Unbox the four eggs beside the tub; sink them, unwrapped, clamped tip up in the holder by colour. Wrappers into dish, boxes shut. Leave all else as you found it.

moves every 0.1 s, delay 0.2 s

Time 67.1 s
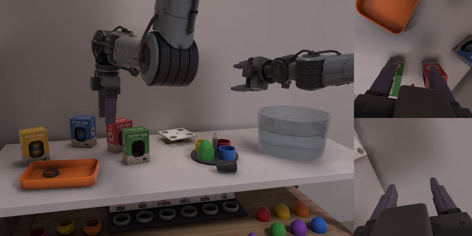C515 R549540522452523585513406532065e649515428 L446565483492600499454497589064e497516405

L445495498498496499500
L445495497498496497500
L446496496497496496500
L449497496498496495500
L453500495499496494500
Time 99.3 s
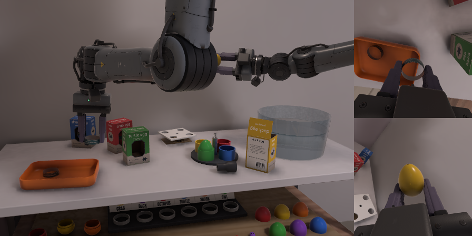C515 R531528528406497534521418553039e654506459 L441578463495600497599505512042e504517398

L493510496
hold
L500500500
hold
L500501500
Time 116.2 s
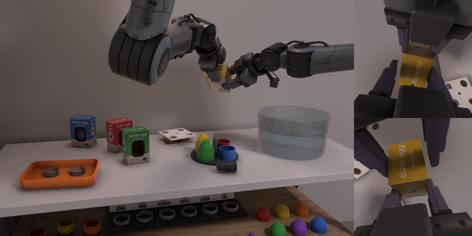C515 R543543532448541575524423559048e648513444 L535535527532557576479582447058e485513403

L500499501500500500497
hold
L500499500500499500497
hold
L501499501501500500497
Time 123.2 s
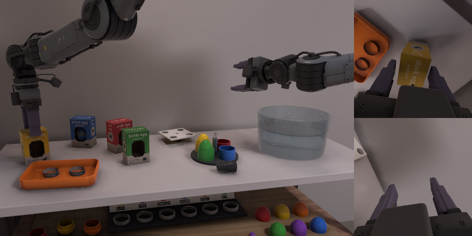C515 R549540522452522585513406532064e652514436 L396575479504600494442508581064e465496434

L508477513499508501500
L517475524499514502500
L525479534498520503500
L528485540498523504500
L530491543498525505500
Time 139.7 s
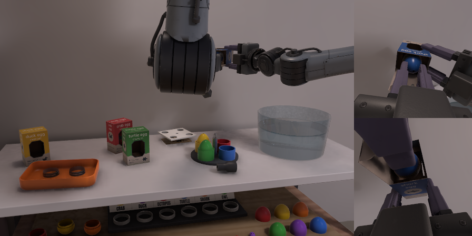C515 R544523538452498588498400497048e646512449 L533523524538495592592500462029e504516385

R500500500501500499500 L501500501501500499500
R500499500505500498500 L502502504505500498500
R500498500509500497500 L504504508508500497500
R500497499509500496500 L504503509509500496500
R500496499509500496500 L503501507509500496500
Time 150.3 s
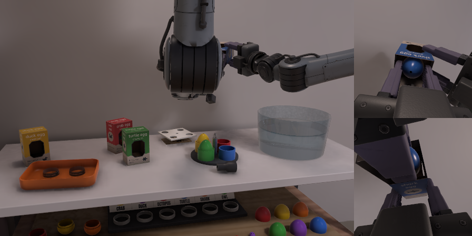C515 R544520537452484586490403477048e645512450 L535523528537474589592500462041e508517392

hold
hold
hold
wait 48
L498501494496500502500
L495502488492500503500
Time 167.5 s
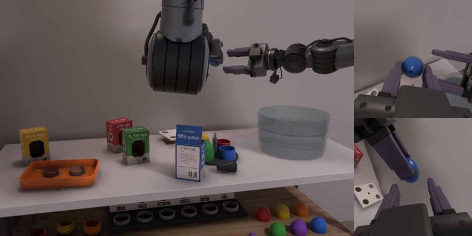C515 R541527522413508549525421557054e666505450 L531525522536535587593500462041e502516386

hold
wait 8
R493501503
R486502506
R482501508
R484502509
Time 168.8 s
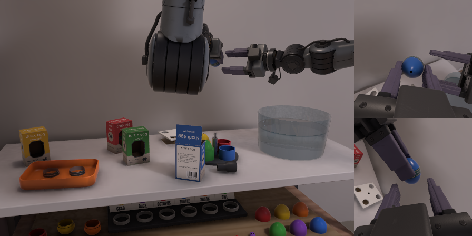C515 R539527523413508549525421557054e665505451 L532525522536535587593500462041e502516386

R485502509
R487501507
R493500504
hold
hold
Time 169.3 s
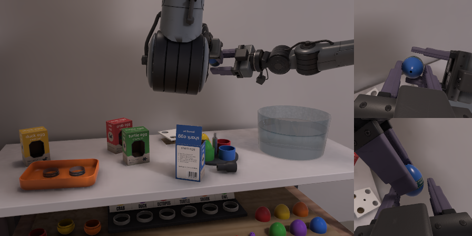C515 R532528527413508549525421557054e656508455 L531525522536535587593500462041e502516386

R500500500500500500460
R500500500500500500460
R500500500500500500460
hold
hold
R500500500500500500460
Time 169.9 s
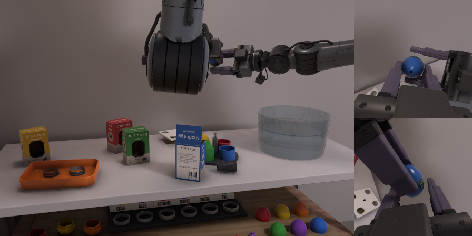C515 R531528527413508549525421557053e656508455 L531525522536535587593500462041e502516386

R500500500500500500490
R500500500500500500490
R500500500500500500490
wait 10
L500500500499500500509
hold
hold
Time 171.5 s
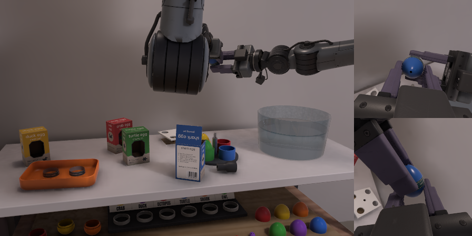C515 R531528527413508549525421557039e656508455 L531525522536535586593500462041e502516386

hold
hold
L501500501498501501500
L501501502494503501500
L501501504491505501500
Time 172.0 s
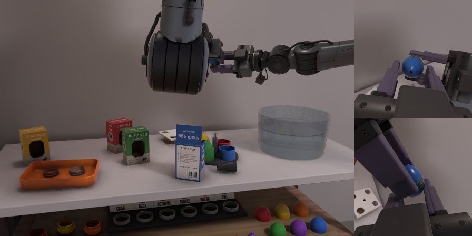C515 R531528527413508549525421557039e656508455 L531525522536536586592499462050e502516386

L501500504488507502500
L502500504487507502500
L501500503489506502500
L500501502493504502500
hold
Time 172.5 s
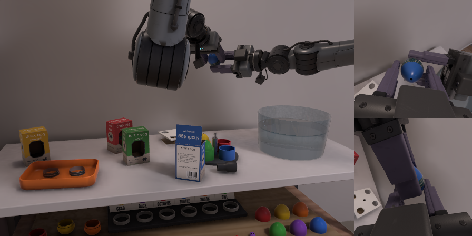C515 R531528527413508549525421557039e656508455 L532525523543553573588494453050e494516399

L500500500499500500500
L500499500500500500460
L500499500500500500460
L500500500500500500460
hold
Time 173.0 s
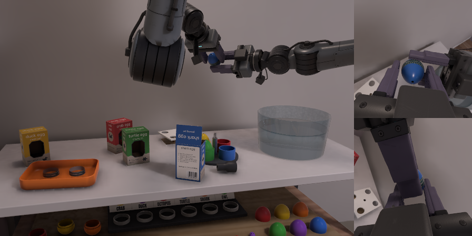C515 R531528527413508549525421557039e656508455 L532525524543557570587493451050e492515405

hold
L500500500500500500460
L500500500500500500490
L500500500500500500490
L500500500500500500490
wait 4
L497496495
L493491489
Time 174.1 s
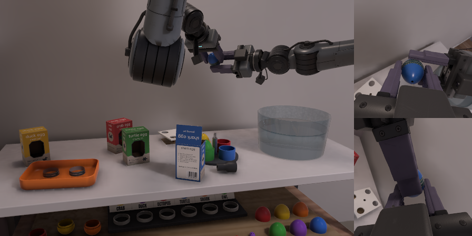C515 R531528527413508549525421557039e656508455 L532525524544557570587493451042e492515405

L491488485
L490489484500499499500
L484491484498495498500
L477496483496491496500e499500481
L470506486494483492500e508501475
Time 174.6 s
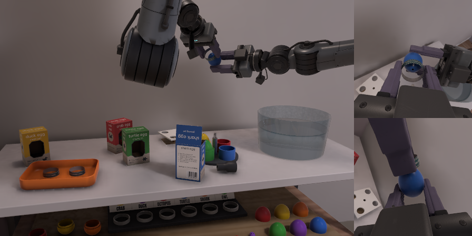C515 R531528527413508549525421557039e656508455 L528520517543556571588492453042e489515401

L466516490491476490500e515502473
L465521491489474489500
L464522490488474489500
L464523488488473489500
L465522486488473490500
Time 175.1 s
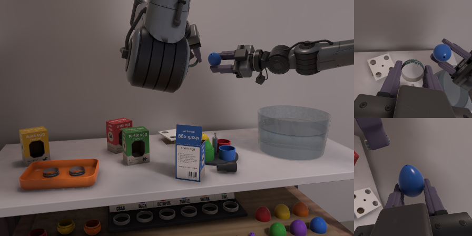C515 R531528527413508549525421557039e656508455 L512525511527561574596474486042e493515389

L465522484488473491500
L465521484488473491500
L465520482489473491500
L466519481490473492500
L466519479490472492500
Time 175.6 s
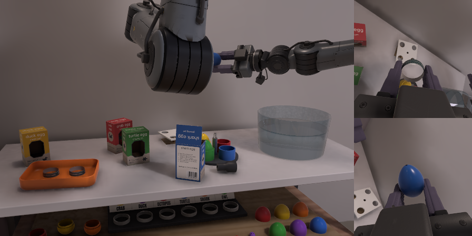C515 R531528527413508549525421557039e655508455 L491538502502576566579459545042e502515383

L466519479490472492500
L466519479490472492500
L466518478491472492500
L467517477492471493500
L468518476492471493500
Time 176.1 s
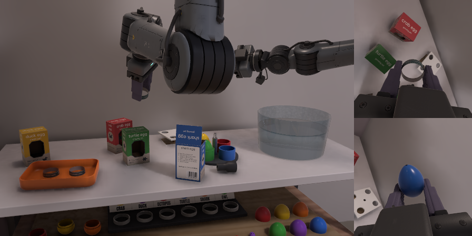C515 R531528527413508549525421557039e656508455 L472549490485587546536461585042e510516383

L468517476493471493500
L469517476494471492500
L470517476495471493500
L470517476495471493500
L469517475496471494500
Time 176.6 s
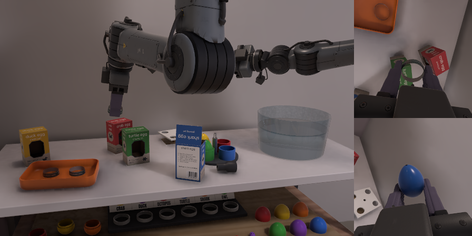C515 R531528527413508549525421557039e656508455 L457558478479594526486471595042e510516385

L471517476497470493500
L472517475497470493500
L473516476497470494500
L473516476498470494500
L473517476499470494500
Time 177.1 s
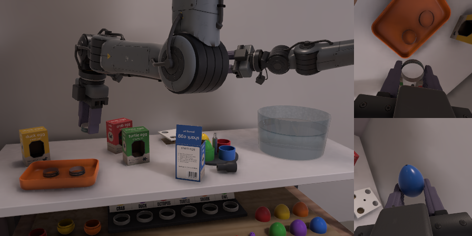C515 R531528527413508549525421557039e656508455 L439568463484599507429484569042e508517391

L474518476499470494500
L474519476500470495500
L475522477500471495500
L477524479501472495500
L481520483501477497500
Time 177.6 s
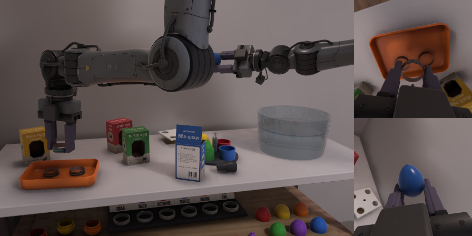C515 R531528527413508549525421557039e656508455 L426577451494600500403494524042e503517399

L488515488500485498500
L494508494500493499500
hold
hold
hold
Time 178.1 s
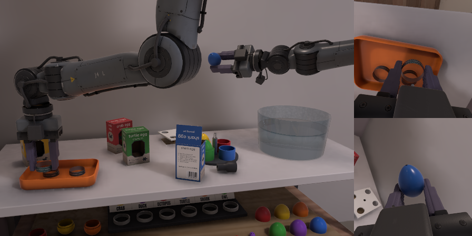C515 R531528527413508549525421557039e656508455 L417587443500600500401500488042e498516406

L500509500
L500518501500499500500e497500500
L500520501
L499517499500500500510
L500510500500500500507
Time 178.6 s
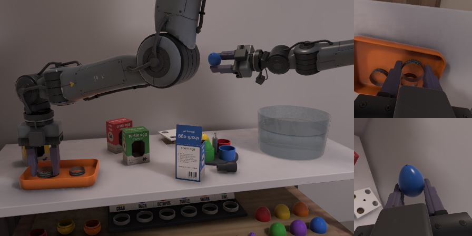C515 R531528527413508549525421557039e656508455 L417592444500600500401500487042e497516406

hold
L500500500
hold
hold
hold
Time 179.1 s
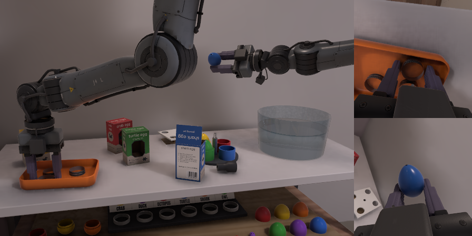C515 R531528527413508549525421557039e656508455 L417595443500600500401500487049e496516407

hold
L500490500
L502479502500502501503
L508470508499510502500
L515465515498519504500
L521468520498525506500
L525475523499528506500
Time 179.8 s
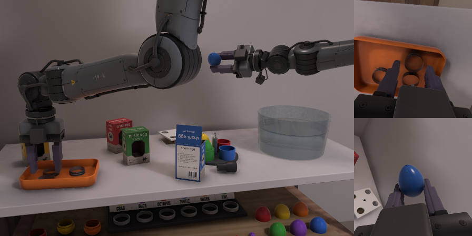C515 R531528527413508549525422557039e656508455 L419587445498600499400498493049e499517404

L526480524499529507500
L526482525499529508500
L526483525500529507500
L527484526501529507500
L527483526502529508500
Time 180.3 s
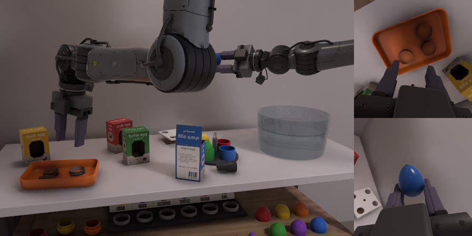C515 R531528527413508549525421557039e656508455 L430574456486599500409487539052e503517392

L527483525503529508500
L528484526503528507500
L529484526504528507500
L530483526505529508500e490496487
L530483525505529508500e487495488
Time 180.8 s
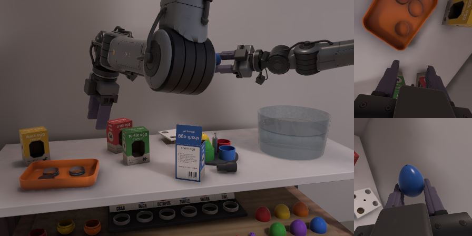C515 R531528527413508549525422557039e656508455 L445565470474596514446474580052e502515382

L530483525505528508500
L531483524506528507500
L531483523506528507500
L532483523506528508500
L532483523507528508500e481495499
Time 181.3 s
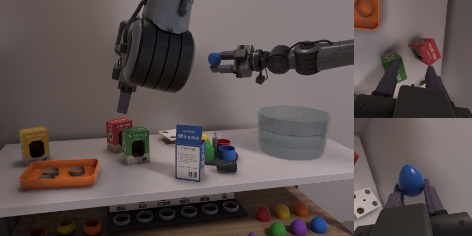C515 R531528527413508549525421557039e656508455 L462555484473589536499462593052e494513376

L532482522507528508500e483496502
L532482521508528508500e484497504
L532482520508528508500e484497506
L532482518508527508500e484496508
L533481518508527508500
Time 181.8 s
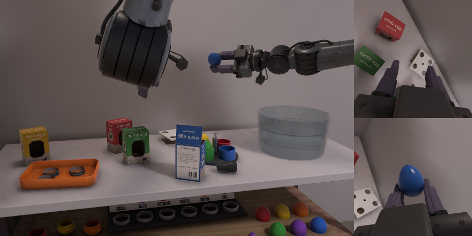C515 R531528527413508549525421557039e656508455 L481545498488579560556456570052e485510376

L533481517509527508500
L533481515509527509500
L533480513509527509500
L533479512510527509500
L534479510510527510500
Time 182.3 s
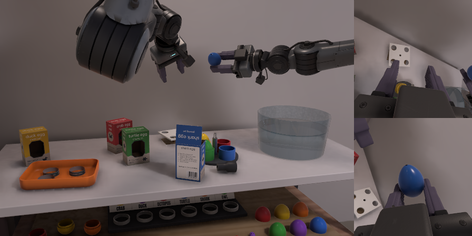C515 R531528527413508549525421557039e656508455 L499534507510568572589461525052e476509382

L534479509510526510500
L534479509510525511500
L533480509510524511500
L527485507508519509500
L519490504505513506500
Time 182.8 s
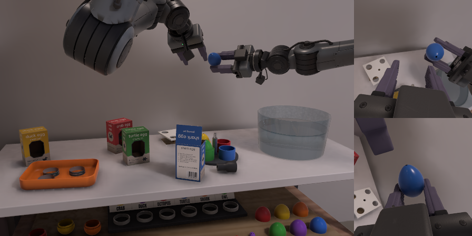C515 R531528527413508549525421557039e655508455 L518523513534559573594480472052e469507393

L510495502503507503500
hold
hold
L500500500
L501501501
